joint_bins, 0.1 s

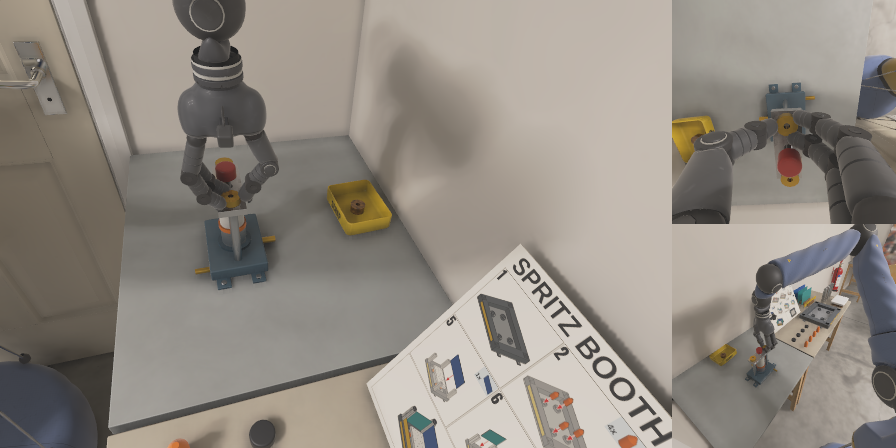R joints 0 126 3 124 -70 30 -2, 514 -552 175, 0 0 -100, -68 73 -1, 15, tips 0 -19 175, 15 20 177, -15 15 176. Torso joints 513. Base. Camera 167 -924 578, 65 35 -68, 54 -84 8

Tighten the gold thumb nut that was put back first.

127 128 129 127 128 129 132 0 128 128 128 128 128 128 128 128 128 128 128 128 128
